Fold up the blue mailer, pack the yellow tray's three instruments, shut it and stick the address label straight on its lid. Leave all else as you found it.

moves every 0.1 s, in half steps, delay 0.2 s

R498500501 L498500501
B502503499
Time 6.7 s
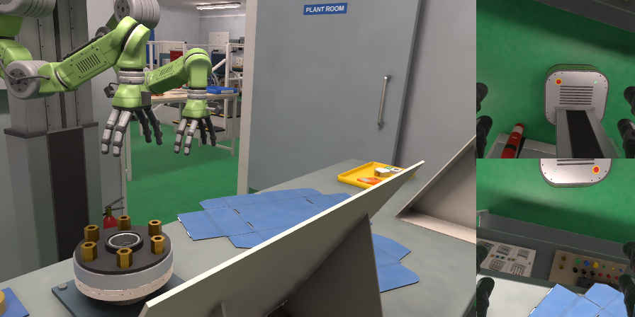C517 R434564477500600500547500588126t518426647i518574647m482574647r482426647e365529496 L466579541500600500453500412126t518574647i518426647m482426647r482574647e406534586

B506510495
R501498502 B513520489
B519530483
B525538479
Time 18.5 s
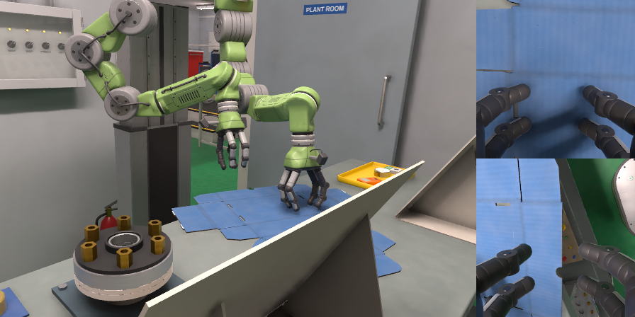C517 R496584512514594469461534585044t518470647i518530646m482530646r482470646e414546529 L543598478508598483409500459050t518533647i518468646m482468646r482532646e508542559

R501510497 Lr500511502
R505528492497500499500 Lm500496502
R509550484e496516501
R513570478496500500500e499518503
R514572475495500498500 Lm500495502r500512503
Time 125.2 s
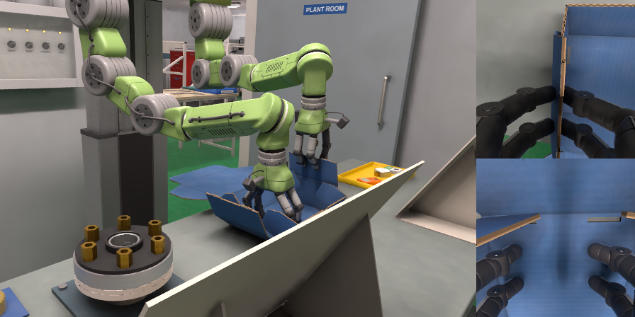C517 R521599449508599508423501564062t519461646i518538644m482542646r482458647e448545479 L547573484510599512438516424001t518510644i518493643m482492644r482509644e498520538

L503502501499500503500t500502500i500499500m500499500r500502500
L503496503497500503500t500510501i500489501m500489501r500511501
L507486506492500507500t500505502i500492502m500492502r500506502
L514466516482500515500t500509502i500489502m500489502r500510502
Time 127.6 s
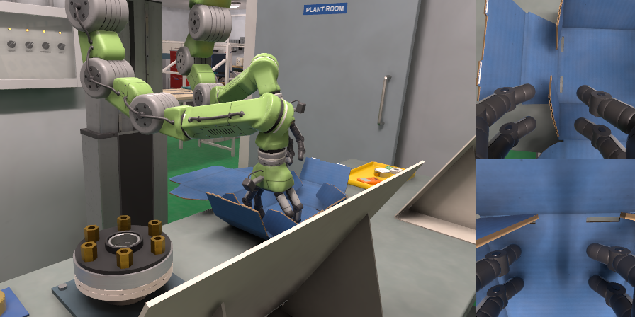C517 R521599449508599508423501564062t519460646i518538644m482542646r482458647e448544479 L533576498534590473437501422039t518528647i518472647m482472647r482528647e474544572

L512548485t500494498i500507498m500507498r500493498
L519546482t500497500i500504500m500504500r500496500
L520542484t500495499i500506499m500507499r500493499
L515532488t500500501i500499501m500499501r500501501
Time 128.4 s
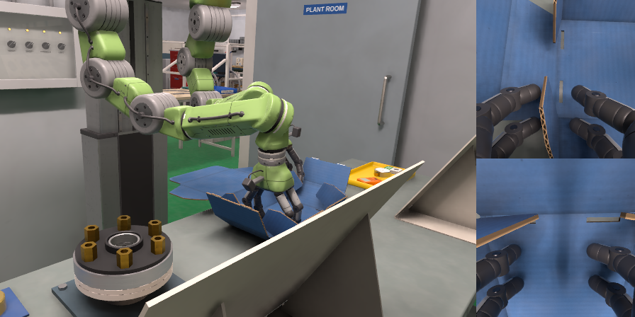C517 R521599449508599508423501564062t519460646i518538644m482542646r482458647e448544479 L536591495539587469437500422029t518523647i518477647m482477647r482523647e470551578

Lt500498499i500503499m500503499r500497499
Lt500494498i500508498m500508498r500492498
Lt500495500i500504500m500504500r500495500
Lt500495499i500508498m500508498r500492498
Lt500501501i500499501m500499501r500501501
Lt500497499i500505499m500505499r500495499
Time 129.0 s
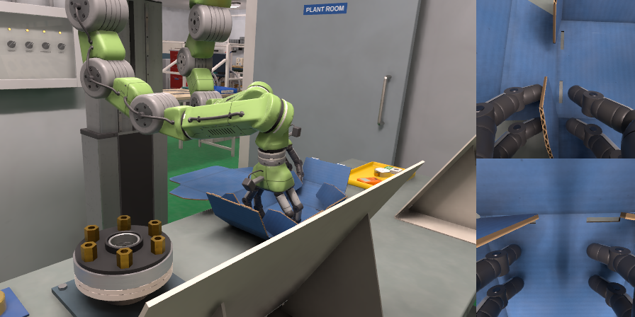C517 R521599449508599508423501564062t519460646i518538644m482542646r482458647e448544479 L536591495539586469437500422020t518518646i518482646m482482646r482518646e470551578

Lt500491497i500512496m500511496r500488496
Lt500498501i500501501m500501501r500499501
Lt500497500i500506499m500505499r500495499
Lt500503502i500495502m500495503r500505502
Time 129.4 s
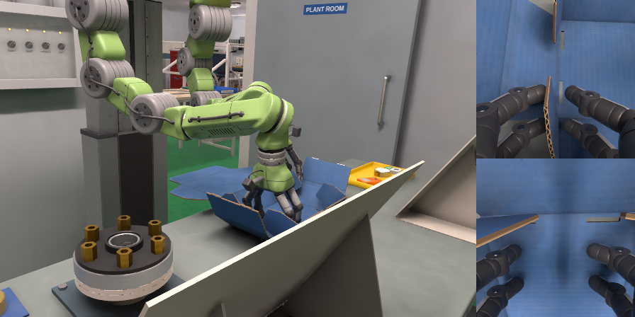C517 R521599449508599508423501564062t519460646i518538644m482542646r482458647e448544479 L536591495539586469437500422010t518514645i518487645m482488645r482512645e470551578

Li500498501m500498501r500502501
Lt500498499i500503499m500502499r500497499
Lt500493497i500511496m500510496r500489496
Lt500489495i500516493m500515493r500484493
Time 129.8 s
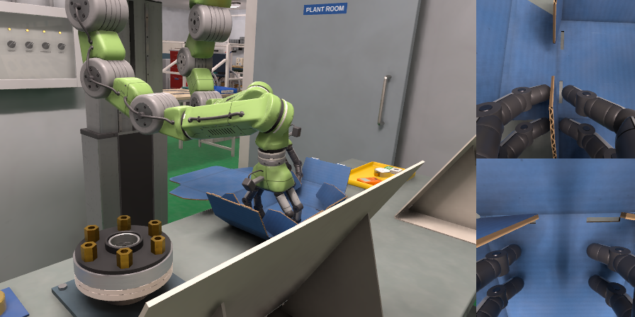C517 R521599449508599508423501564062t519460646i518538644m482542646r482458647e448544479 L536591495539586469437500422010t518514646i518487646m482488646r482512646e470551578

Lt500492497i500512495m500511495r500487494
Lt500497499i500506497m500505498r500491496
Lt500495498i500510495m500508496r500487494
Lt500488494i500519490m500517491r500478488
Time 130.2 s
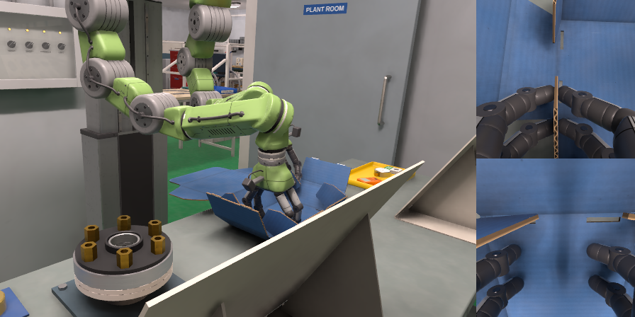C517 R521599449508599508423501564062t519460646i518538644m482542646r482458647e448544479 L536591495539587469437500422000t518507644i518494644m482495643r482508644e470551578

Lt500482490i500527483m500525484r500470481
Lt500482489i500528482m500526483r500469480
L503500497503500501500i500528482m500526483
L505500496507500506500
L510502492512500515500
Re492510501 L515504488519500523500e542494440
L516506486524500530500
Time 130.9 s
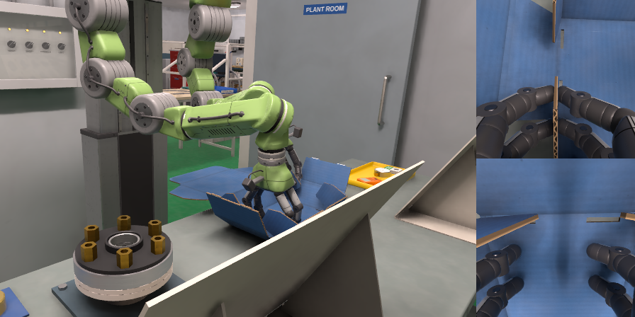C517 R521599449508599508423501564062t519460646i518538644m482542646r482458647e448544479 L536591495537588471437500422000t518507643i518494644m482495643r482508644e471551576

L518508485527502533500
L516508486527502533500
L517510487527500533500
L517512487526500531500
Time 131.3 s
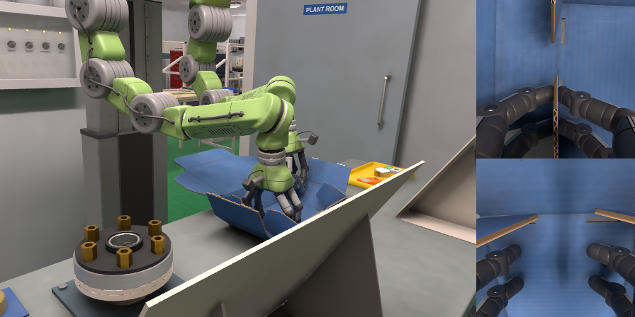C517 R521599449508599508423501564062t519460646i518537644m482542646r482458647e448544479 L538592493517598486437500423000t518506643i518494644m482495643r482508644e481548563

L515512488526500531500
L513514489526500531500
L513516489526500531500
L512512491521500527500
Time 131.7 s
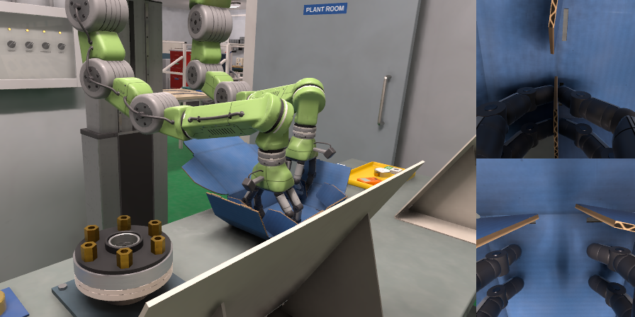C517 R521599449508599508423501564062t519460646i518538644m482542646r482458647e448544479 L541594491495600505437500422000t518506643i518494643m482495643r482508644e494540548

L507506495512500515500
hold
hold
R491514505
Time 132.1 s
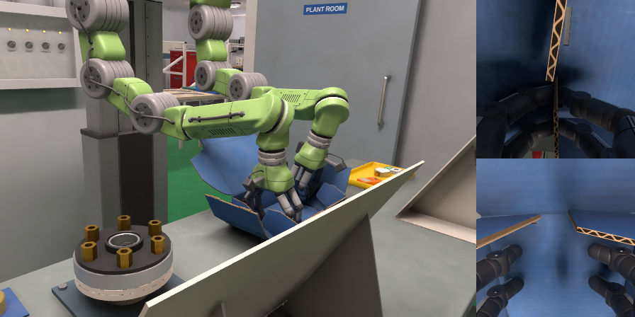C517 R521599449508599508423501564062t519461646i518539644m482542646r482458647e448544479 L542596490480597517437500422000t518506643i518494643m482495643r482508644e504532538

R493492503t500497501
R496464501t500498500i500507502m500501500r500498500
R500432500t499500500i500503500m500500501r500501500
R498410501r500501500
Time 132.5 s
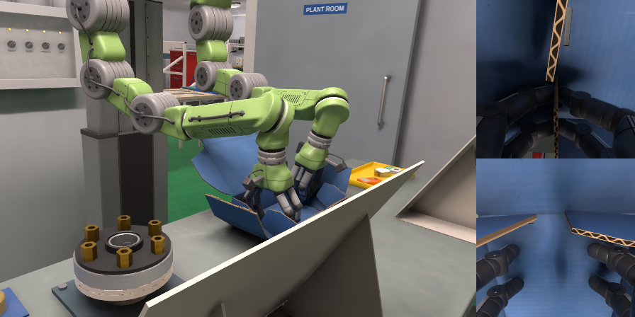C517 R520598449507599510423499564066t519458647i518540646m482542646r482458647e448544479 L542596490480597516437500422000t518507643i518494643m482495643r482508644e504532538

R496408501500496500500t500503500i500497500m500497500r500503500
R492426496500480500500t500503500i500495500m500495499r500504500
R492452490498460501500t500509499i500487499m500487498r500513499
R490474485496436500500t500503500i500497500m500497500r500503500
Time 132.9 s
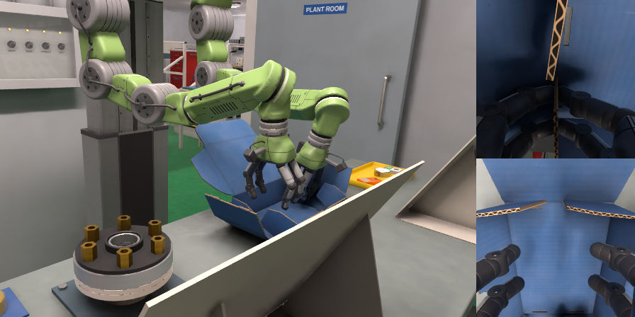C517 R520581449508599510422500562065t518459646i518541646m482541647r482460647e448538478 L542596490480597516437500422000t518507643i518494643m482495643r482508644e504532538

R489484483491414499500t500507499i500491499m500491499r500510499
R486490484491404499500t500501501i500501501m500501501r500499501
R485492482491400499500t500502501i500500501m500500501r500500501
R482494481491400499500
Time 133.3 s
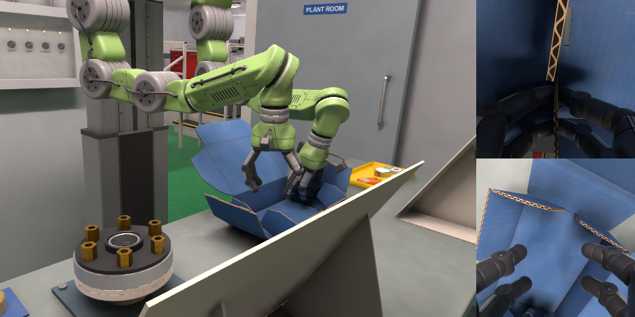C517 R518576446504600509401502517049t518466646i518532646m482532646r482469646e450531477 L542596490480597516437500422000t518507643i518494643m482495643r482508644e504532538

R482494481489402500500
R483494483489402500500
R485494482491408499500
R489496489496440500500
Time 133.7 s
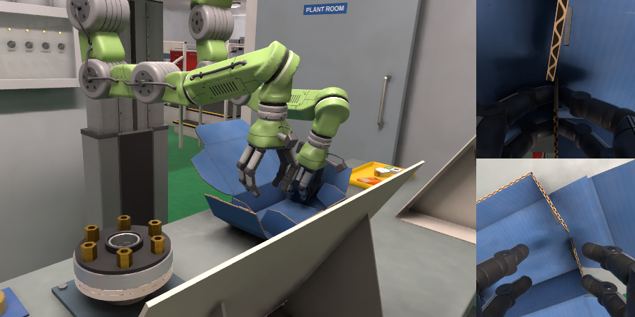C517 R515574441499600503414501449050t518467647i518533647m482533647r482467647e449525477 L542596490480597516437500422000t518507643i518494643m482495643r482508644e504532538

hold
hold
hold
hold
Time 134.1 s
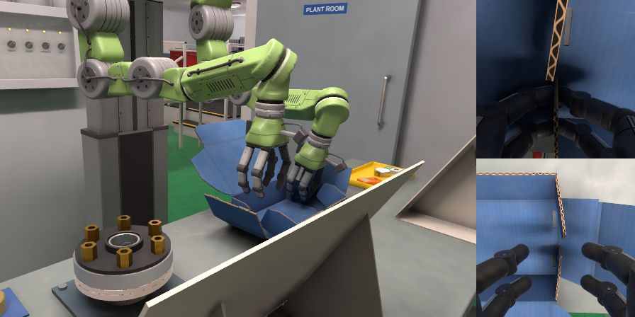C517 R514574439499600500437500423050t518467647i518533647m482533647r482467647e448523477 L542596490480597516437500422000t518507643i518494643m482495643r482508644e504532538

hold
R495498504
R493496505
R495496504
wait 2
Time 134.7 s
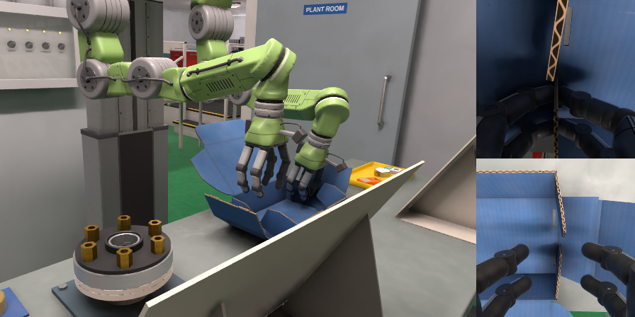C517 R513573440499600501437500423050t518467647i518533647m482533647r482467647e447523478 L542596490480597516437500422000t518507643i518494643m482495643r482508644e504532538

R496520501t500502499i500497499m500497499r500504499
R496542501t500507499i500490498m500490498r500510498
R494560502500502500500t500504500i500496500m500495500r500504500
R496564501t500507499i500491498m500491498r500509498
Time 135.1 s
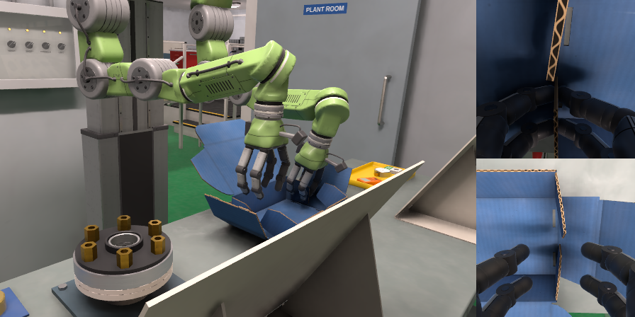C517 R513576440499600500437500423047t518468646i518532646m482532646r482469647e447524478 L542596490480597516437500422000t518507643i518494643m482495643r482508644e504532538

R496562501499502498500t500501501i500500501m500500501r500501501
R496552501499502498500t500504499i500494499m500494499r500506499
R496530501t500499500i500502501m500502501r500498501
hold
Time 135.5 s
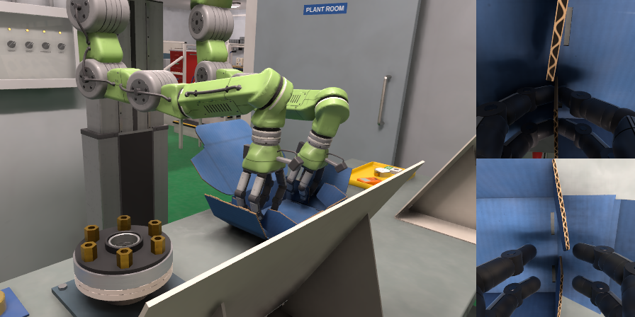C517 R513589440499600501436500424035t518474646i518525646m482525646r482476646e446530478 L542596490480597516437500422000t518507643i518494643m482495643r482508644e504532538

R498498501
Rt500501501i500499501m500499501r500501501
Rt500502500i500496499m500496499r500505499
Rt500508498i500487496m500487496r500514496
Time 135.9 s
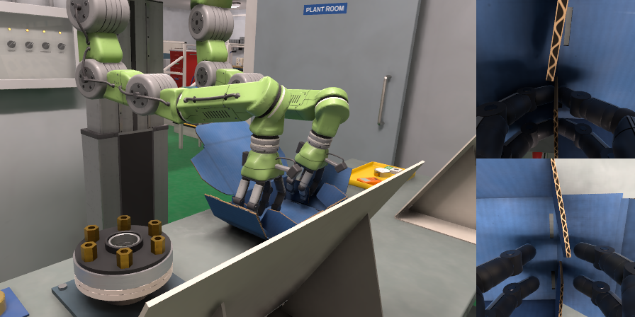C517 R512591440499600500435500424036t518474646i518526646m482526646r482475647e446532478 L542596490480597516437500422000t518507643i518494643m482495643r482508644e504532538

R499500503t500502499i500498499m500498499r500503499
Rt500506499i500493499m500493499r500507498
Rt500499501i500503502m500503502r500495502
Rt500501500i500498500m500499500r500502500
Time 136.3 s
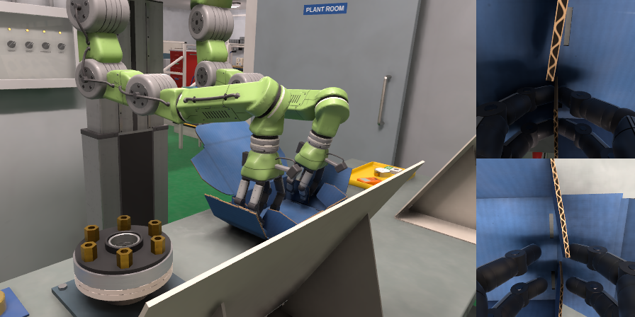C517 R512592440499600500435500424024t518479645i518519645m482519644r482483645e446532478 L542596490480597516437500422000t518507643i518494643m482495643r482508644e504532538

Rt500506499i500491498m500491498r500508498
Rt500501501i500500501m500500501r500500501
Rt500499501i500501501m500501501r500499501
Rt500504499i500494499m500495499r500506499
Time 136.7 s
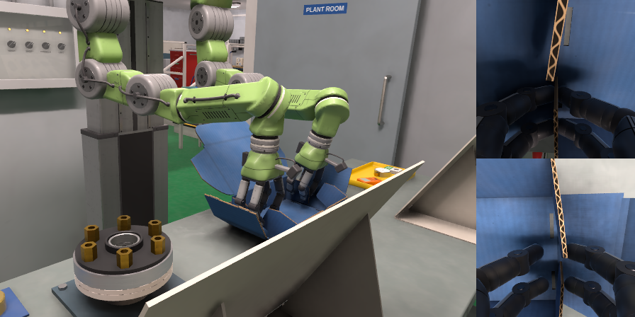C517 R512592440499600500435500424015t518483645i518514644m482514644r482487644e446532478 L542596490480597516437500422000t518507643i518494643m482495643r482508644e504532538

R498498501t500512496i500483494m500484494r500517494
Rt500500501i500501501m500501501r500499501
Rt500498501i500502501m500502501r500497501
Rt500497502i500504502m500503502r500497502
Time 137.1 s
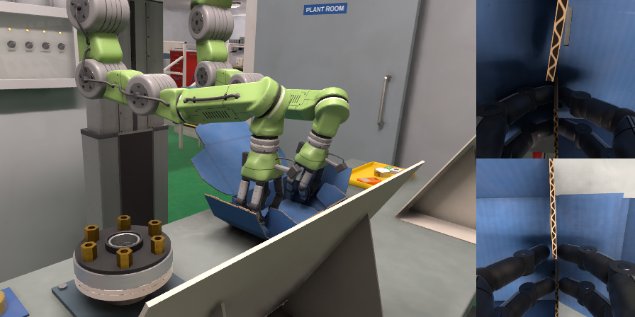C517 R512592440499600500435500424001t518489644i518507643m482509643r482493643e446532478 L542596490480597516437500422000t518507643i518494643m482495643r482508644e504532538

Rt500506498i500491497m500491497r500509497
Rt500513495i500481492m500482492r500519492 Lt500483491m500527483r500469480
Rt500499501i500503502m500503502r500497502
Rt500502499i500498499m500495498r500505498
